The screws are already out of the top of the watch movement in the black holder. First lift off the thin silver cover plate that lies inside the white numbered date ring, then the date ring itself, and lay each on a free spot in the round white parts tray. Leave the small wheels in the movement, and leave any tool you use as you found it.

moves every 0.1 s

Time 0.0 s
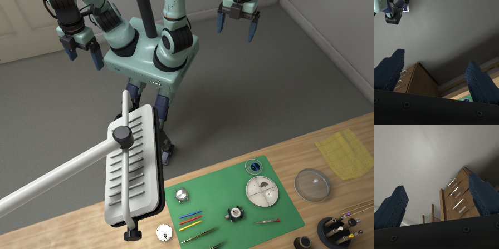C556 R422664421500600500590500457094e401622490 L542653441500600500590500457094e493613495

hold
R500497500 L500497500e505498504
R500490500e498491499 L500491500e512493510
R500481499e497481499 L500481499e519485514
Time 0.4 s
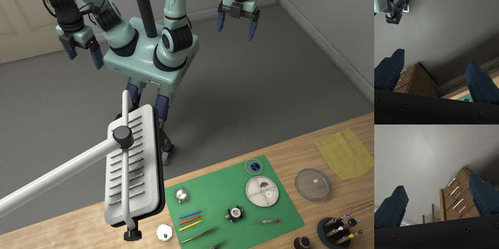C556 R422662421500600500590500457094e401621490 L542651441500600500590500457094e495612496

R500472498e496473498 L499473499e521479514
R499466498e497469498 L499466498e520476511
R499467498500500500500e496468498 L499468498500500500500e516476508
R499470499e494467499 L500471499e512476506
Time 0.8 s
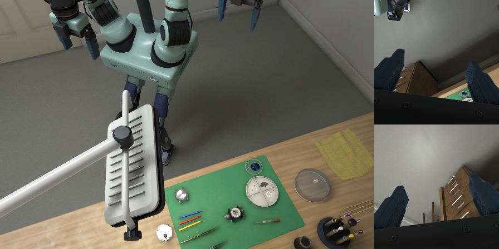C556 R422651420500600500590500457094e400612489 L542640441500600499590500457094e501605500

R500473500e493466500 L500474500e510476506
R500476500e491465500 L500476500e509477506
R500483501e490466501 L500482501e509480507
R501493502 L501491502e508489506
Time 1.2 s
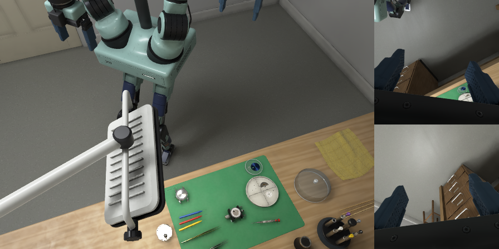C556 R422643420500600500590500457094e397600489 L542633441500600499590500457094e505597502

Le505496504
hold
hold
hold
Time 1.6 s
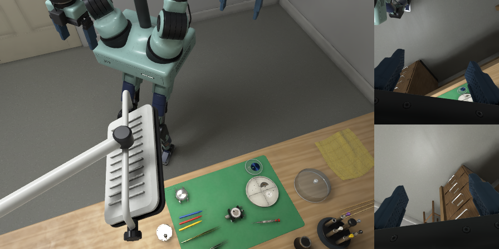C556 R422643421500600500590500457094e396597490 L542633442500600499590500457094e506596503

hold
L497504487499501500460
L496509476496502501460
L494517459493504503460
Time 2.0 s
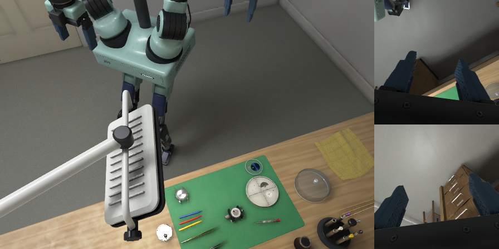C556 R422644421500600500590500457094e396597490 L541634437500600497590499456053e507596502

R500500500 L493522445490505504469
L491526435489506505500
L490526432488506505500
L490526432487506505500
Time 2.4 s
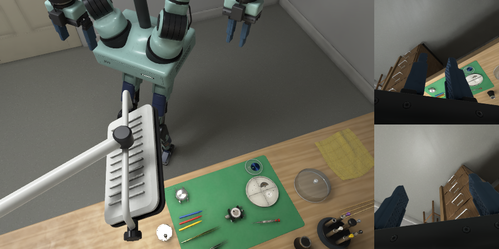C556 R422644420500600500590500457094e396597490 L538643416493599485587499450030e511595493

L490526433487505504500
L490526433487505504500
L490526432487506504500
L491525432487506505500
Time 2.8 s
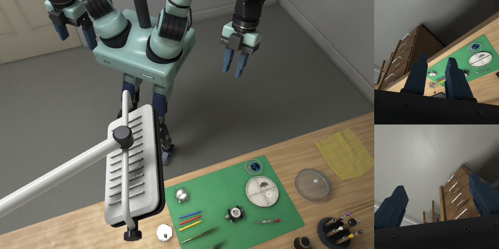C556 R422644421500600500590500457094e396597490 L535652393486595472583496445030e515595481

L491525432487506505500
L491525433487506505500
L490525433487506504500
L490525433487506504500
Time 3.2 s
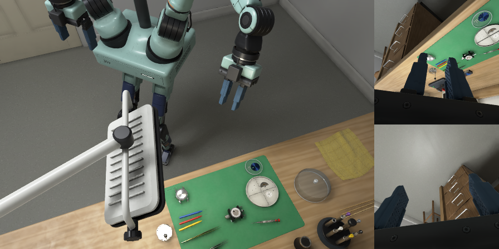C556 R422644421500600500590500457094e396597490 L531661370478589460579492440030e515597464

L490525433487505504500
L491525433487505504500
L492525433487505504500
L492525433487506505500
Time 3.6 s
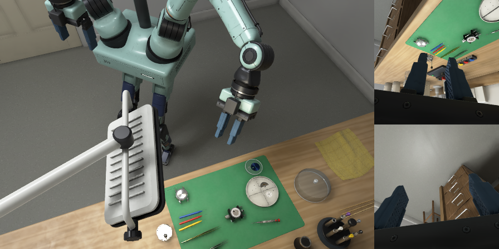C556 R422644421500600500590500457094e396597490 L528669347471582450576488436030e512603444

L491525433487506505500
L491525433486506505500
L491525433486506504500
L491525434487505504500
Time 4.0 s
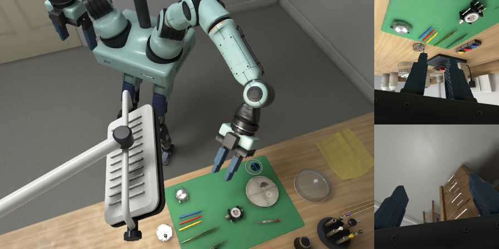C556 R422644421500600500590500457094e396597490 L524678325463572441572482433030e513617426

L490525436488505504500
L489526446490504504500
L489527457493503503500
L489528469
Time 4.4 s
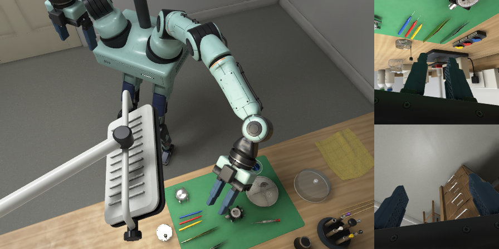C556 R422644420500600500590500457094e396597490 L521687307457564436569478431030e515636413

L488528476
L488529479
L488529481
L490526484499500500500
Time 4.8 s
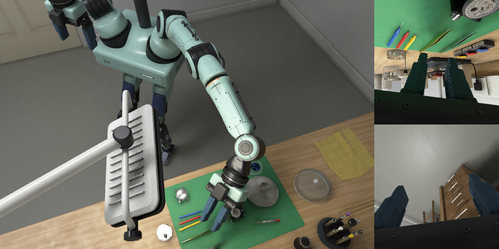C556 R422644421500600500590500457094e396597490 L516697300457564436569478431030e514649407

L492520488
L496511493
hold
hold
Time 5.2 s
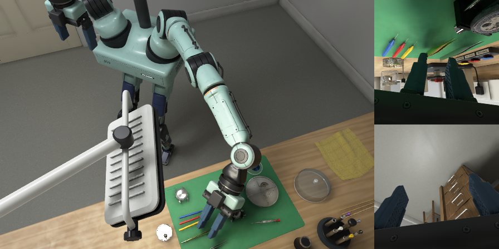C556 R422644421500600500590500457094e396597490 L515701297457563435569477432030e514657405

hold
L500500500
L500501500
L500503500
L500504500
L500505500
L500504500
